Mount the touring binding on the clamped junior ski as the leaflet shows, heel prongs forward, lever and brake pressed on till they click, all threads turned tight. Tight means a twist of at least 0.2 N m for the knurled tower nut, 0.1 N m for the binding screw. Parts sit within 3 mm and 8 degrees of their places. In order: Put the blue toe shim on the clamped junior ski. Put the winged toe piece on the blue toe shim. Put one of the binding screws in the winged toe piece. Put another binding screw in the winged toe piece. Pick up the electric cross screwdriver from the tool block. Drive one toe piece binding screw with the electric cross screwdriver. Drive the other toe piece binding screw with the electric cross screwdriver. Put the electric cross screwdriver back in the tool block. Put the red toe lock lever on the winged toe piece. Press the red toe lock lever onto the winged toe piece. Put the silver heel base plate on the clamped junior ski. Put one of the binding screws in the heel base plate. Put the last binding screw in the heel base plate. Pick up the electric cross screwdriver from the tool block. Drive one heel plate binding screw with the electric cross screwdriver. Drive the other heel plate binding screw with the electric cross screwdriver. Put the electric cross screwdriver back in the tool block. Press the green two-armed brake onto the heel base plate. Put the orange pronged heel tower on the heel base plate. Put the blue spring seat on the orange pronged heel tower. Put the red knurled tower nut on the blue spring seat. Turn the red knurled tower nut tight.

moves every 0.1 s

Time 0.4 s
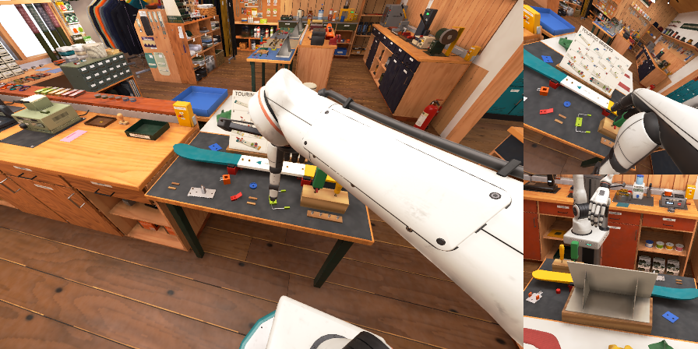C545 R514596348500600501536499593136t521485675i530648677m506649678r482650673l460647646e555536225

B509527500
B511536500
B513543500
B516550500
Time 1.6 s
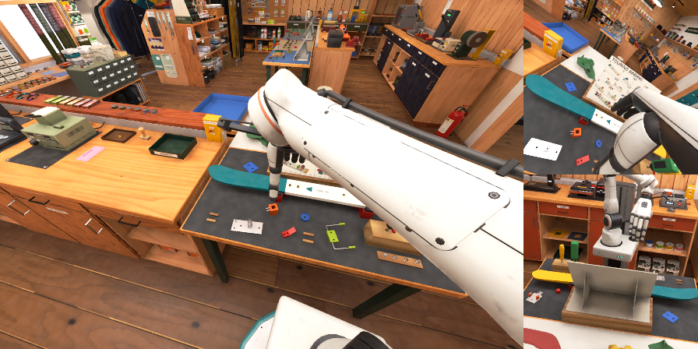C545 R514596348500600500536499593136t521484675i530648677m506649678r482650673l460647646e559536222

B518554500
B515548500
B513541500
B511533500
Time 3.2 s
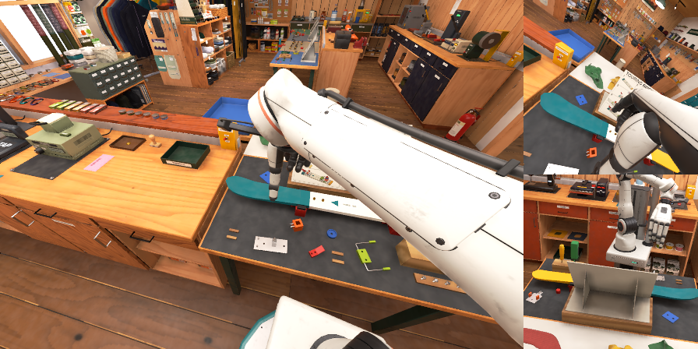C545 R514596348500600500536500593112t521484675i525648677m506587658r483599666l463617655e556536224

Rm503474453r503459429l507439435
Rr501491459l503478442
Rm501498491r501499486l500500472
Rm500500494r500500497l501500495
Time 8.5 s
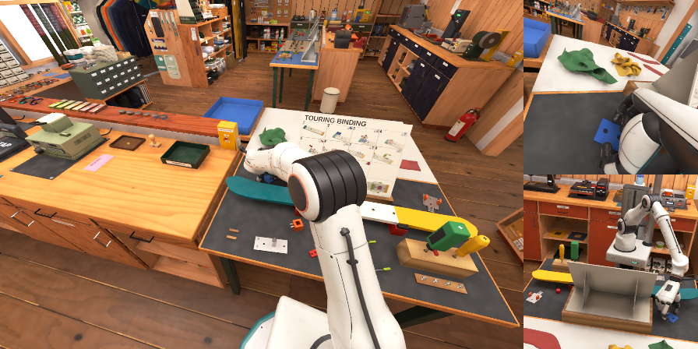C545 R506674423483596522578499563029t522532658i522603661m509562603r486557591l470556582e524558302

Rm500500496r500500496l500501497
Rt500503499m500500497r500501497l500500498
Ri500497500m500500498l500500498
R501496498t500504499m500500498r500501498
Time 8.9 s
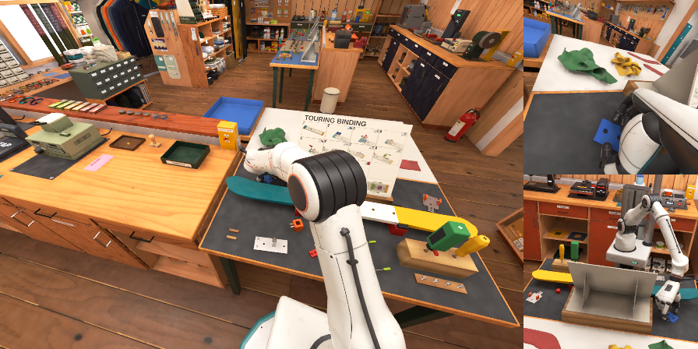C545 R506675423483596522578499563029t523532658i523602660m509562599r486558588l469556580e524558302

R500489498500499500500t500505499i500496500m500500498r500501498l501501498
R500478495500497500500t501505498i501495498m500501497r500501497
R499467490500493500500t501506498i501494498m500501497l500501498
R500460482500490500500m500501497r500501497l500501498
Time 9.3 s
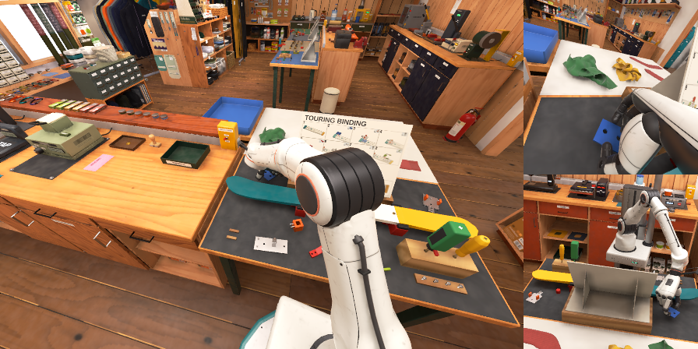C545 R506664419482596521573499568028t523533657i523601660m509563596r486559585l469558577e526554297

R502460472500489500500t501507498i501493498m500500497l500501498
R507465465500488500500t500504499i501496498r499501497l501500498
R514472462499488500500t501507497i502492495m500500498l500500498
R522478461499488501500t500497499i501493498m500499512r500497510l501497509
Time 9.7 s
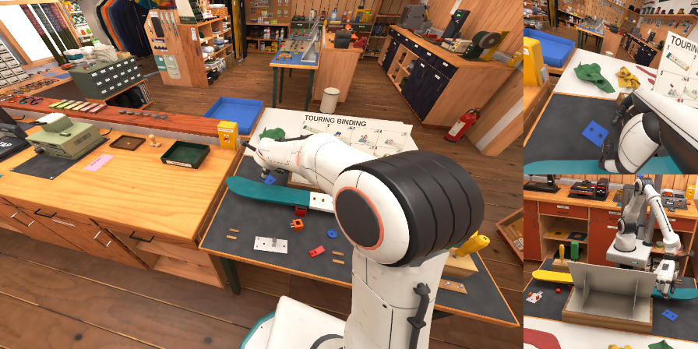C545 R509650405479596518560498580014t524542654i525591655m509563593r485560583l469558575e533542280

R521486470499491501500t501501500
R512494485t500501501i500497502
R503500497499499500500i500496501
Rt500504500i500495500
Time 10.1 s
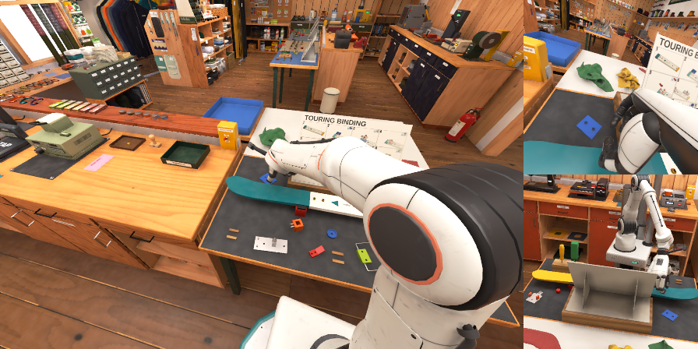C545 R513648399477596516555499584011t524542655i525587657m509561605r486557593l470555585e538538271

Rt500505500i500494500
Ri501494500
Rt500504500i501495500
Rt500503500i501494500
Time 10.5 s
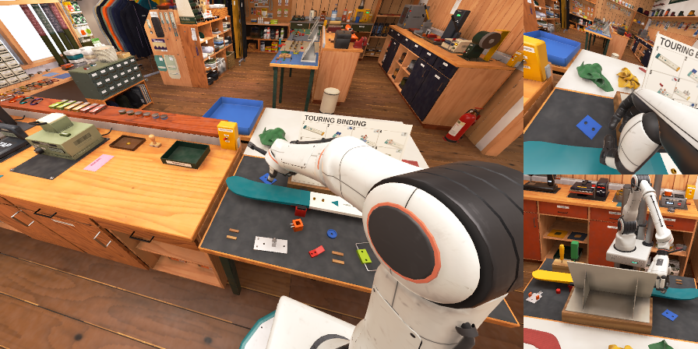C545 R513648399477596516555499584003t524547655i526581657m509562605r486557593l470555585e538538271

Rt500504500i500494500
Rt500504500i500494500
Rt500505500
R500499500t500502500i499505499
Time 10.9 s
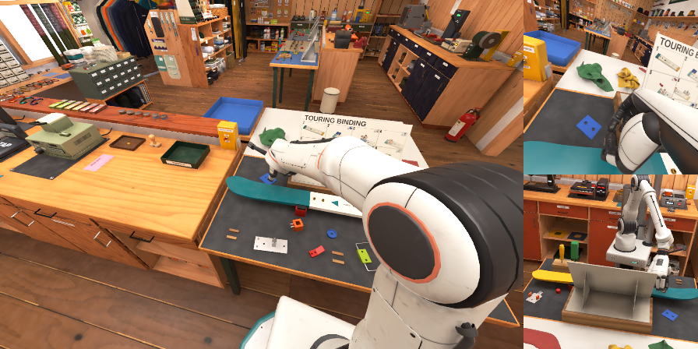C545 R513648399477596516555499584000t524552655i526575658m509562605r486557593l470555585e538538271

R497499508499503499500t500495500i499512499
R493499519498506497500t500488500i498516499
R489509530497509496500t500484500i498517500
R486520536496512495500t498483503i497517503
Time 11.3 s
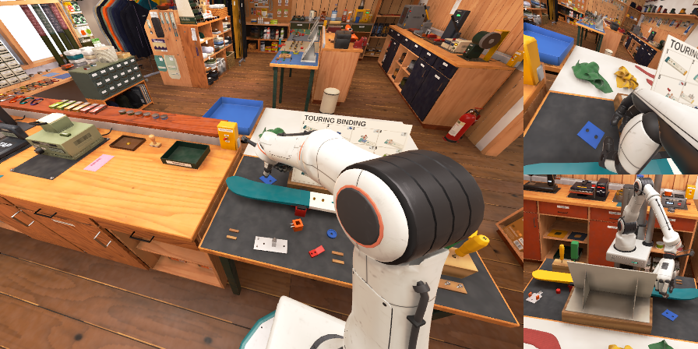C545 R511649407482597515562500579014t524542655i525591656m509562605r486557593l470555585e534542280

R486531533495513494500t497487506i497513506
R487536525496512495500
R493535514498508497500
R498528504
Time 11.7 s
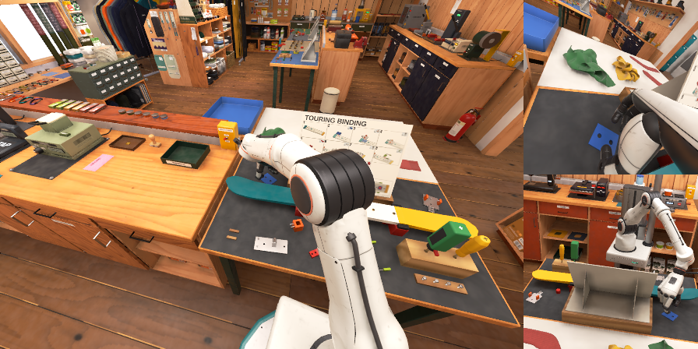C545 R506666418491599510574500567033t521529661i522605662m509562605r486557593l470555585e524555298

R501516499t499500500
Rt501500500
hold
hold
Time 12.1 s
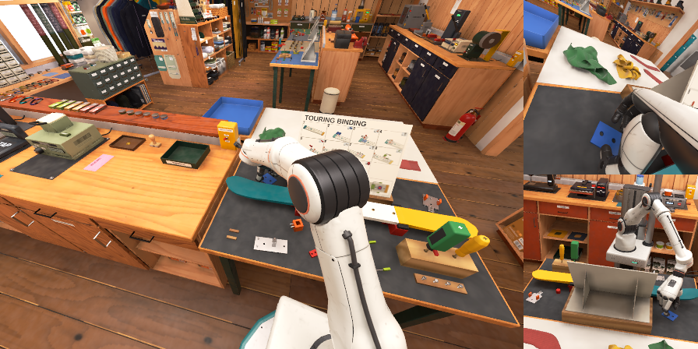C545 R506668418491599511574500567033t522529661i522604662m509562605r486557593l470555585e524557300

R500508499500501500500
R500515499
R500516499
R501509499
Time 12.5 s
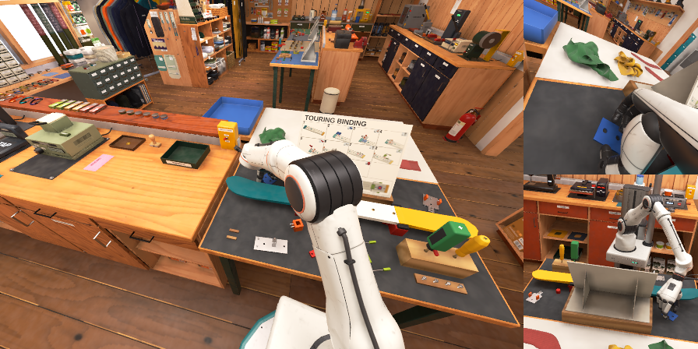C545 R506674419491599511575500567033t522529661i522605662m509562605r486557593l470555585e523559302

R501505499
hold
R501504498500500499500t501502495
Rt501505494
R501503499
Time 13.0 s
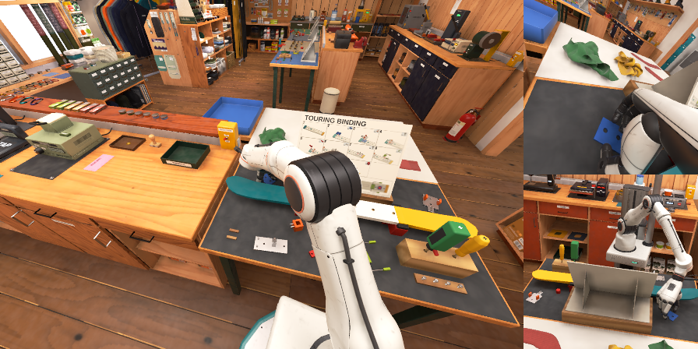C545 R506674419491599511575500567032t523530658i522604662m509562605r486557593l470555585e523559303

hold
Rt499498504i500499500
Rt500501503i501496499m500500498r500501499l500500499
Rm500500496r500501497l500501497
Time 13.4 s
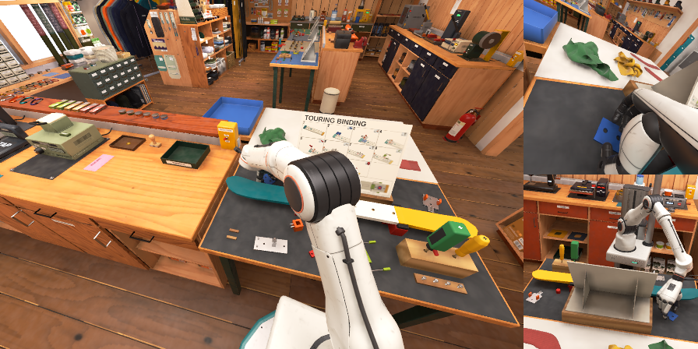C545 R506675419492599511575499567030t522532657i522604661m509562605r486557593l470555585e522560303

Rt501503499i501496498m500500495r500500496l500500496
Rm500500496r500500496l501501497
R500501498m500500497r500501497l500501497
hold
R500500498
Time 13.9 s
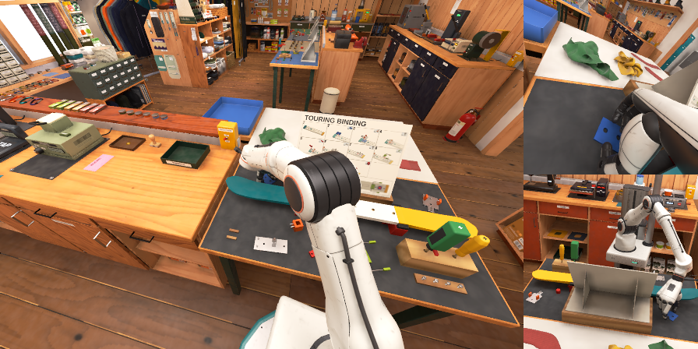C545 R506675419491599511575499567029t523532657i523603660m509562599r486558588l470557579e522560303

R500498498
R500495498
R500492499
R500489499t500504498i500496499m500500499r500500499l501500499
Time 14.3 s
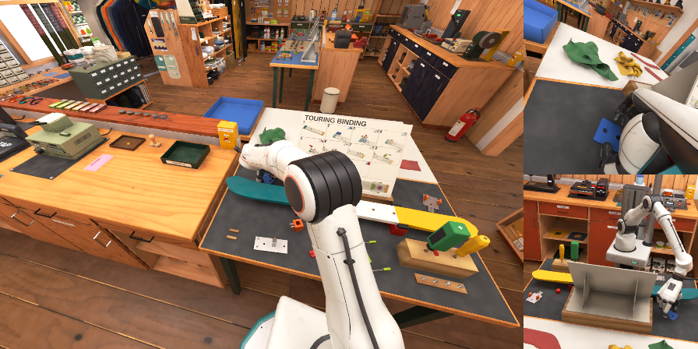C545 R506673419491599511575499567029t523532657i523602660m509562599r486558588l469557579e523559302

R501488499m500500498r500500498
R501488499t500505498i501495499m500500497r499501497l501500498
R501491499i501494498m500501497l500501498
Rt500506499i501493498m500501497r500501497l500501498
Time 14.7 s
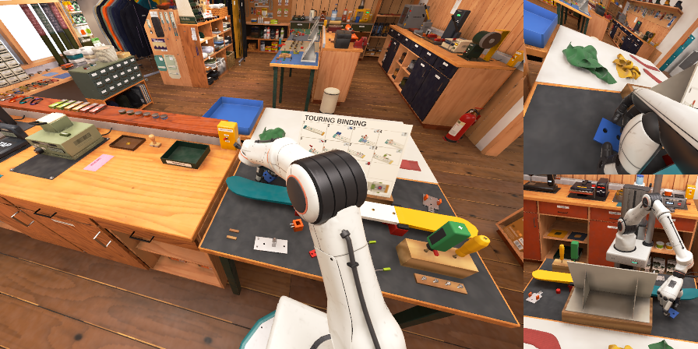C545 R506669419491599511575499567029t523532657i523602660m509562596r486559585l470557577e523557301

Rt500507499l500501498
Rt500508498i501492498m500500498r500501498
R500498499i501491497m500500498r499501498l500501498
R500491499t501509497m500501497r499501498
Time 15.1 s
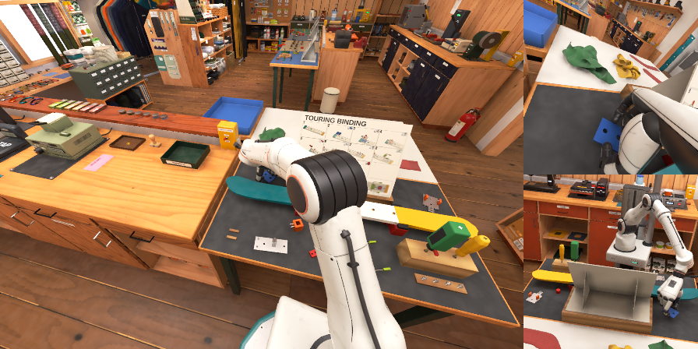C545 R506669419491599511575499567029t523532657i523602660m509563593r486560583l469558575e523557300

R500481498
R502468493501496500500t501510497i502490497m500501498r500501498l501500498
R504461486501492500500
R510462474501490501500
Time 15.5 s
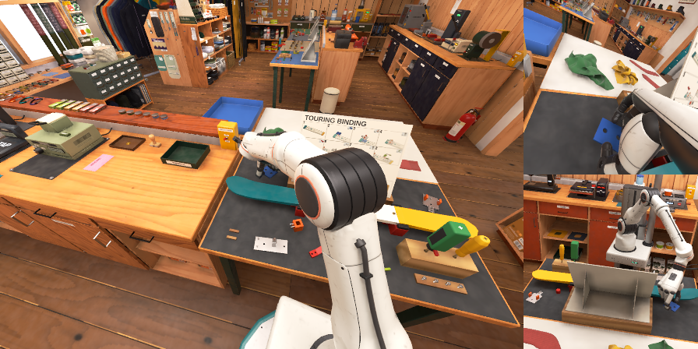C545 R506659417491599511572499570030t523532657i523602660m509564591r485560581l469559573e526551293

R516468463501488501500
R522477457501487501500
R527483455500487501500
R532490456500487501500
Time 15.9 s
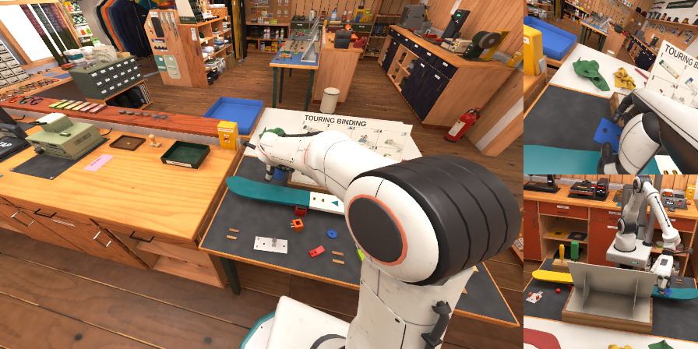C545 R515647399488599511556497583030t523532657i523602660m509564590r486560580l469559573e536538273

R535494459501487501500
R538497462500487501500
R539498467500488501500
R533499476500491501500
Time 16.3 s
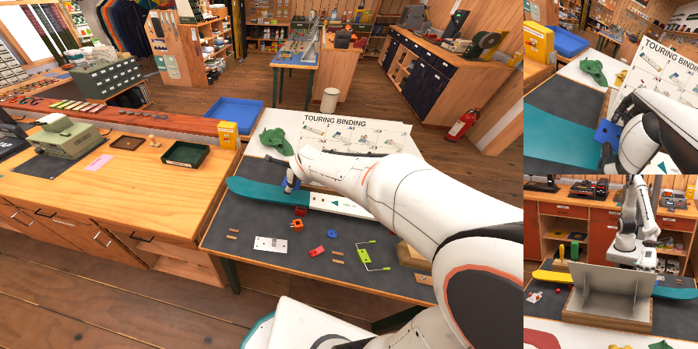C545 R528645384485598510540496592030t523532657i523602660m509564590r486560580l469559573e544534254

R526500484500493500500
R521501488499494500500
R521501488499495500500
R524502489500495500500
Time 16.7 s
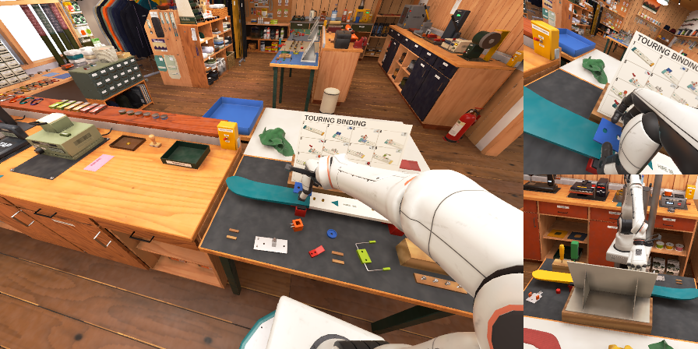C545 R539645377483598509530496595030t523532657i523602660m509564590r486560580l469559573e545533248

R529503491
R535506491500498500500
R531510494
R522516497
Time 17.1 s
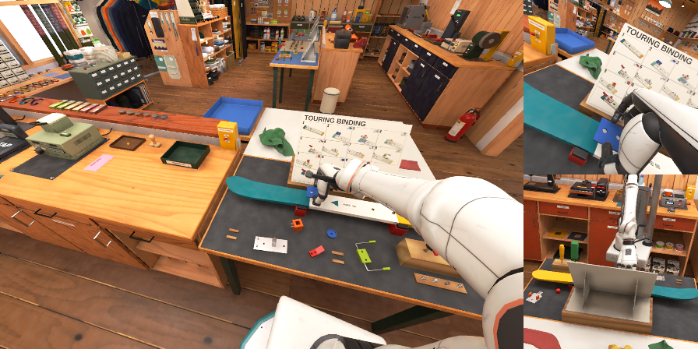C545 R553648373482598509525496597030t523532657i523602660m509564590r486560580l469559573e546533248

R513516499
hold
hold
hold
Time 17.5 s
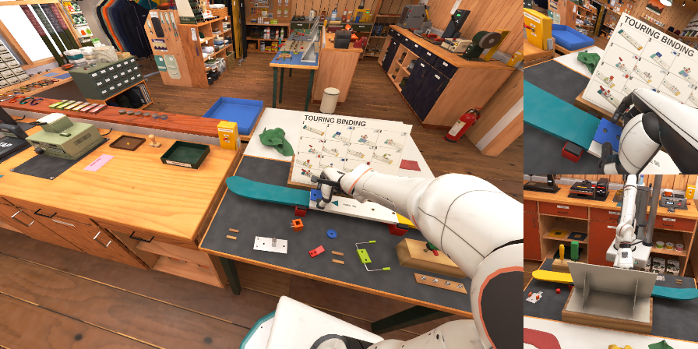C545 R557652373483598508525496597030t523532657i523602660m509564590r486560580l469559573e547533250

R500500499
R500501499
R501507499
R502512500
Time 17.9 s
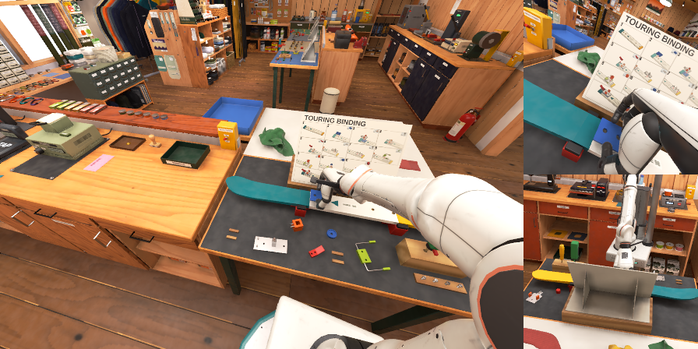C545 R557654373483598508525496597030t523532657i523602660m509564590r486560580l469559573e547533251

R502510500
R500504499
R500502499
R500503499
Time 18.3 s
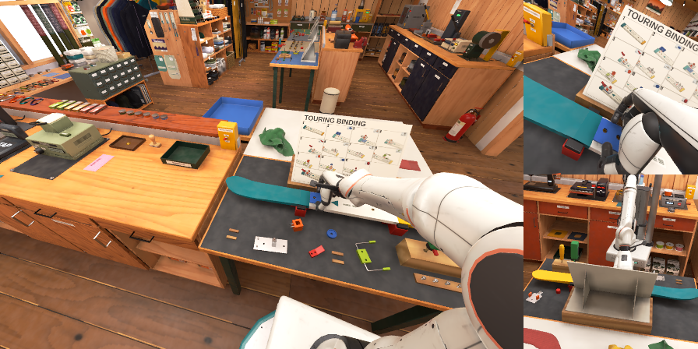C545 R557657373483598508525496597030t523532657i523602660m509564590r486560580l469559573e547534254

R500503499
hold
hold
hold
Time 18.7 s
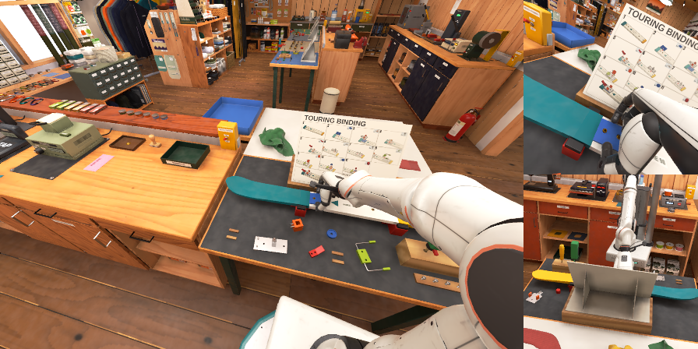C545 R557658373483598508525496597030t523532657i523602660m509564590r486560580l469559573e547534254

R501502499
R501503499t501507498i501492498m500500499r500501499
R500502499t500502499i500497499r500500499
Rt500500501i500501501m500500501r500499500
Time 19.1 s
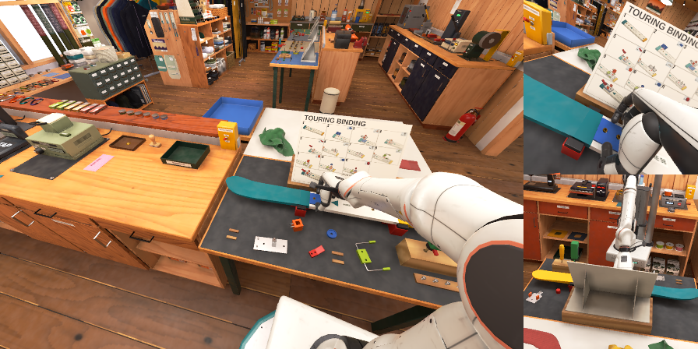C545 R557659373483598508525496597030t523532657i523602660m509564590r486561580l469559572e547534255

Rt499499502i500502503m500500501r500499500
Rt498498505i499502505
Rt497497506i499502506r500501500
Rt501497505i499502504
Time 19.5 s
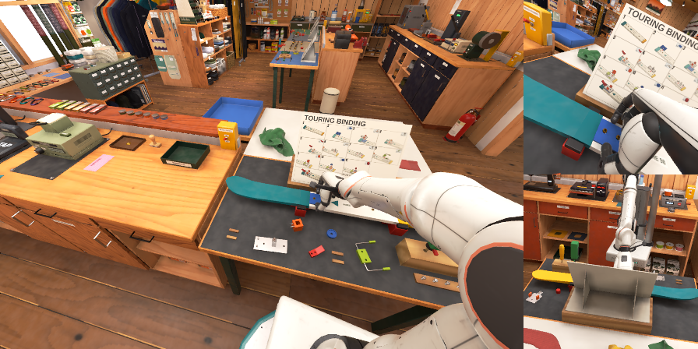C545 R557658373483598509525496597030t522532661i523604665m509564591r486560580l469559572e547534255

Rt501496504i500503503
R500503499t500495503
R499499499t497495502
R498492499t496494502
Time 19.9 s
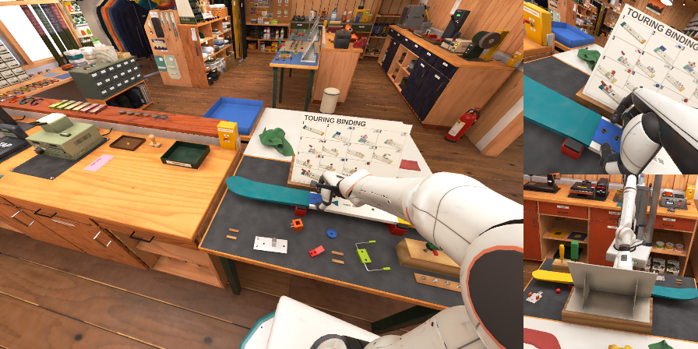C545 R557657373483598508525496597032t523532663i523606667m509564591r486560580l469559572e547534254

R499480500t496494501i499501500
R500470500t500497501i500500499m500499503r500499502l500499502
R501471499t502499500i500499498m500499508r500498506l501496504
R501477499i500500499m500500508r500498505l501498507
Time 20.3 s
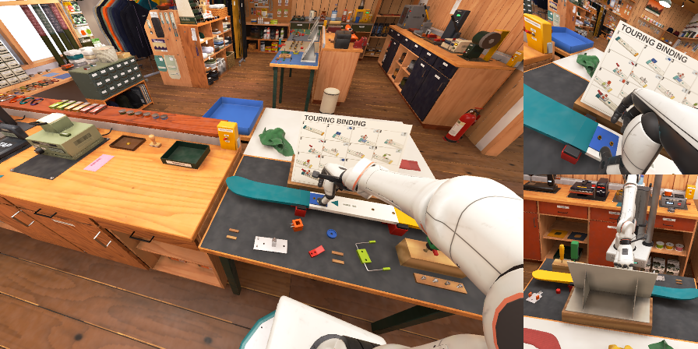C545 R557647373483598509525496597037t520526664i522606666m509563594r486559582l469557574e546533247

R501487500m500500508r500498509l500499504
Rm500499507l500500503
Ri499500500m500498506r500499506l500500502
R500499499l501500502
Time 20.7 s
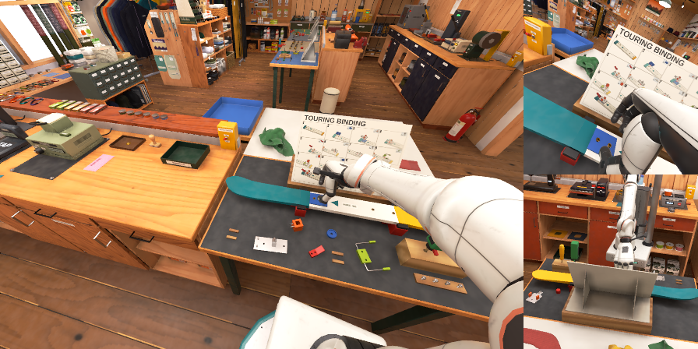C545 R557644373483598508525496597036t521527664i522606666m509562604r486557591l469556580e545533246

Rr499500502l501500502
Rl500500502
Rt501496504i500506505
Rt504484510i499519511l500499502
Rt500471512i500528511
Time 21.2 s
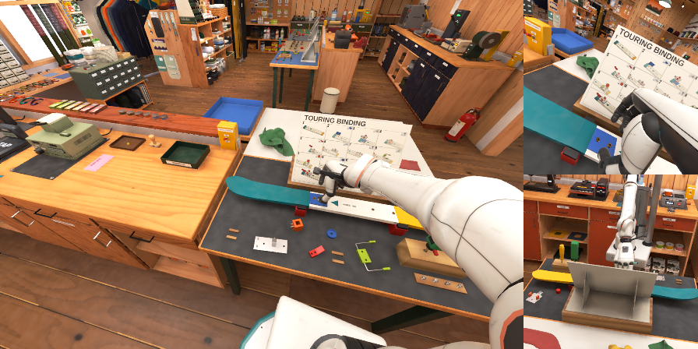C545 R557644373483598508525496597046t523521669i521614672m509561605r485557593l469556582e545533245

Rt499467508i501529506l501500502
Rt497476502
Rt502488499i501512498
Rt500494498
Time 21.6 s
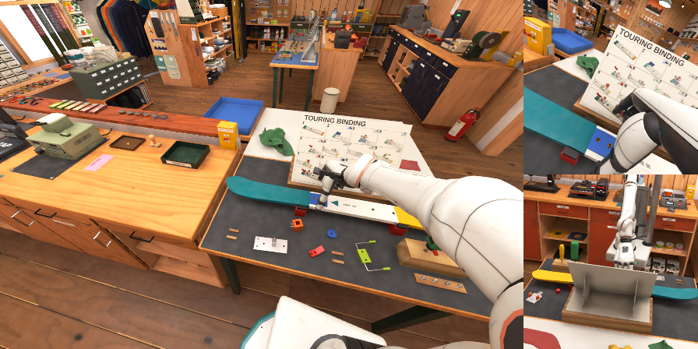C545 R557644373483598508525496597095t522487676i522644678m509561605r485557593l470556584e545533245

hold
hold
hold
hold
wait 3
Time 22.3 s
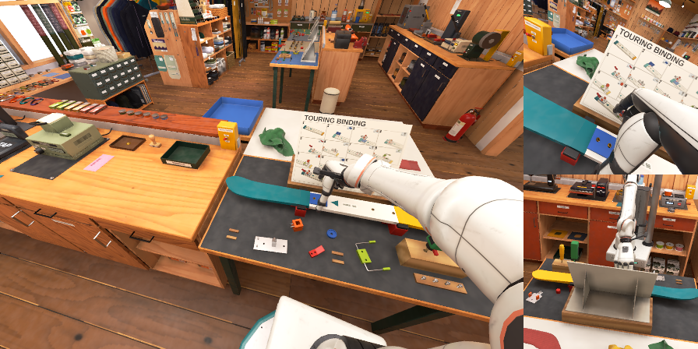C545 R557644373483598508525496597100t522484675i522648676m509561605r485557593l470556584e545533245

R500500499500505500500t500505502i500499501
R500500499500509500500t500514502i500494502
R502496499500511500500t500518502i500490502
R506492499500512500500t500513500i500487501
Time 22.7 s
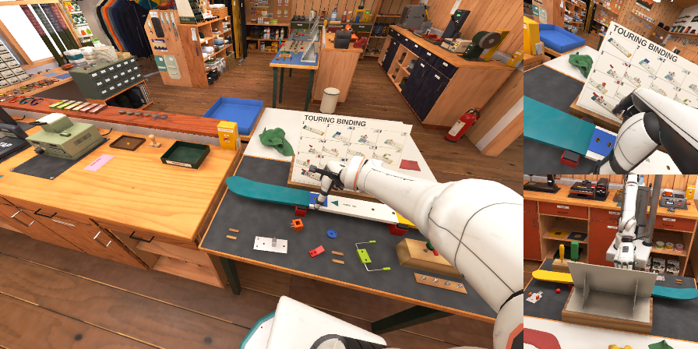C545 R557643372483598510536496593084t522497677i522642678m509561605r485557593l470556584e545533244

R509491499499513499500t500509500i500488500
R524492499499515499500t499510499i499491499
R543493498499518499500t500513500i500490500
R553496496499519500500t500512500i500489500
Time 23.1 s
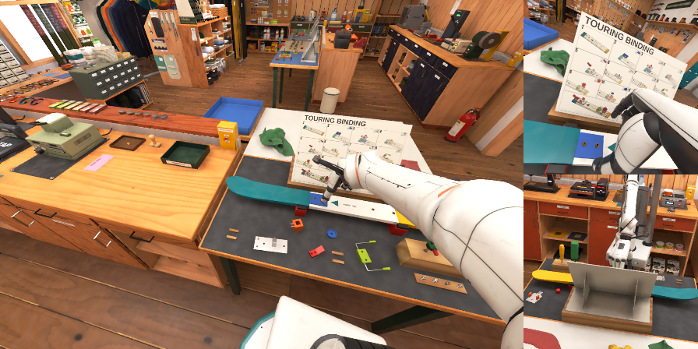C545 R568640372486598513557497582063t521510676i521627678m509561605r485557593l470556584e545533243

R554499496499519499500t500510500i500488500
R555501495499519499500t500503500i500490500
R554502495499519499500t500502500i500496500
R554503495499519498500i500498500
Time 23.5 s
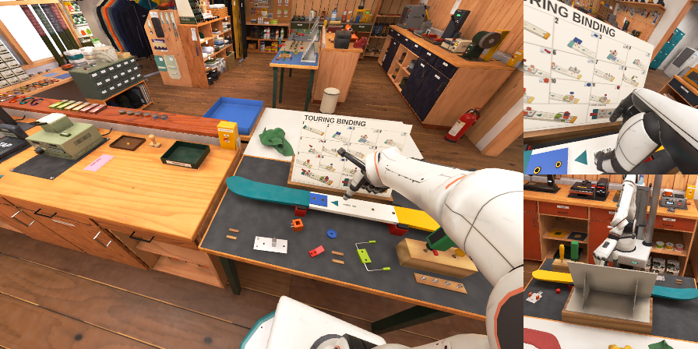C545 R592640370489598515578499563049t522518677i522614678m509561605r485557593l470556584e546533248

R555504496499519498500t501513499i501488499m500500498r500500498l500500498
R554504497499519498500t500501500i500499500m500501500r500500501l500500501
R554504497499519498500r500500501
R553505497499519499500i499506500
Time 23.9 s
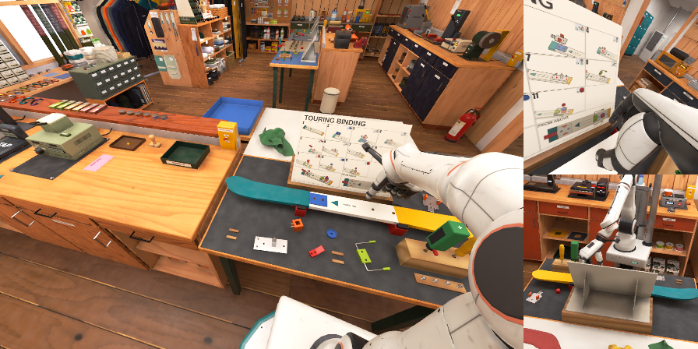C545 R616642369494598516592499538044t522522677i522611678m509562605r486557594l469556585e551534257

R553505498499519499500m500500501l501500500
R553505500499520498500
R553506501499520498500
R553507501499519499500
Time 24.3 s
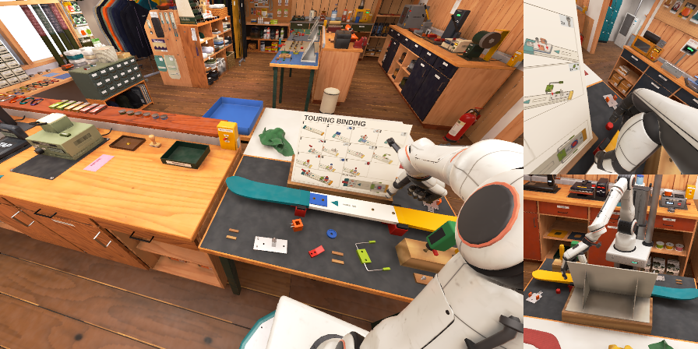C545 R636644369498599516599500514047t522520677i521613678m509562605r486557594l470556585e560538270

R553507502499519499500
R552507504499519499500
R551508506499519499500
R552510508499519499500
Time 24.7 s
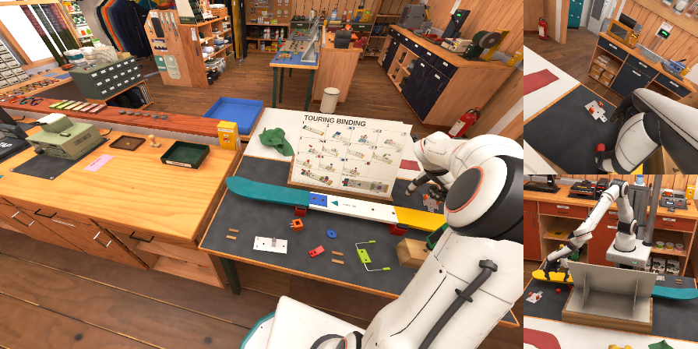C545 R662648371503599515598500481047t522520677i521613678m509562606r486557594l470556585e572547283

R552511510499519499500
R546512512500517499500
R539513514500515499500
R533515513500513500500
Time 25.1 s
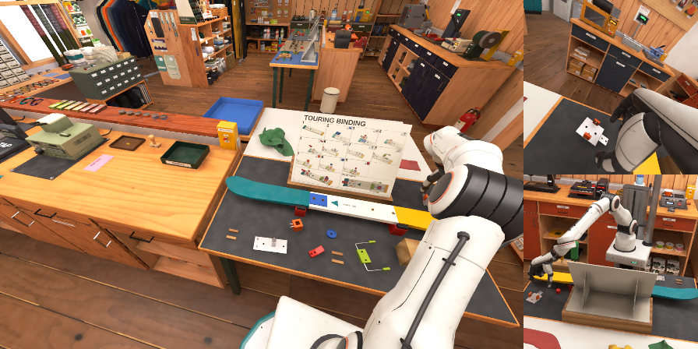C545 R683653376506599513590500456047t522520677i521613678m509562606r486557594l470556585e586565298

R522520510500509500500
R511518506500504499500
R503509503
hold
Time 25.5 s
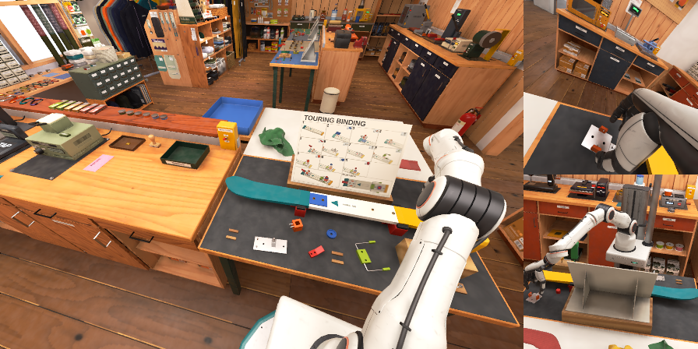C545 R690660379507599512586500449047t522520677i521613678m509562606r486557594l470556585e592577304

hold
hold
hold
hold
R498500500
